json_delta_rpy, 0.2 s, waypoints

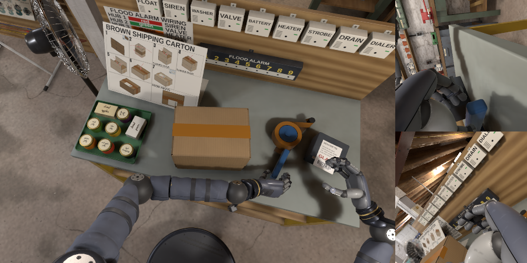R 530 -278 243, 1 100 5, 99 -2 13, 62, tips 15 8 124, 21 85 125, 4 85 125, -12 86 122, -27 88 109. L 523 -165 54, 81 -15 -57, 19 98 0, 39, tips 15 -18 125, 21 -71 126, 4 -72 125, -13 -72 122, -27 -74 109. Base. Camera 242 36 992, 35 13 -93, 34 -94 -1

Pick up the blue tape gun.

{"right": {"position": {"x": 0.1, "y": 0.2, "z": 0.0}, "grip": 0.64, "thumb": {"thumb_x": -0.1, "thumb_y": -0.5, "thumb_z": 0.0}, "index": {"index_x": 0.0, "index_y": -0.2, "index_z": 0.0}, "middle": {"middle_x": 0.0, "middle_y": -0.2, "middle_z": 0.0}, "ring": {"ring_x": 0.0, "ring_y": -0.2, "ring_z": 0.0}, "little": {"little_x": 0.0, "little_y": 0.1, "little_z": 0.0}}, "left": {"position": {"x": 0.3, "y": 0.4, "z": -22.2}, "rotation": {"roll": 0.3, "pitch": 0.2, "yaw": -0.6}, "grip": 0.23, "thumb": {"thumb_x": 0.1, "thumb_y": -9.5, "thumb_z": 0.0}, "index": {"index_x": 0.0, "index_y": 9.6, "index_z": 0.0}, "middle": {"middle_x": 0.0, "middle_y": 8.0, "middle_z": 0.0}, "ring": {"ring_x": 0.0, "ring_y": 9.8, "ring_z": 0.0}, "little": {"little_x": -0.1, "little_y": 8.0, "little_z": 0.0}}}
